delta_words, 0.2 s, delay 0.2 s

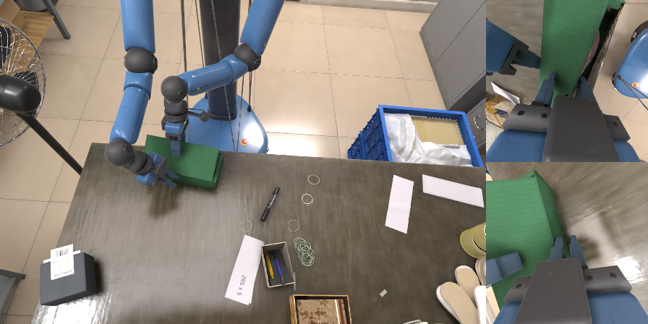R -195 915 415, 51 86 3, -29 21 -94, 15. L -178 874 517, -4 94 -33, 13 33 93, 45. Base. Camera 973, 4 88 47, 100 -5 0

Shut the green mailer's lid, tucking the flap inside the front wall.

R down 2 away 1 tipaway 0 open 1 L down 7 tipaway 5 close 1 B500500500
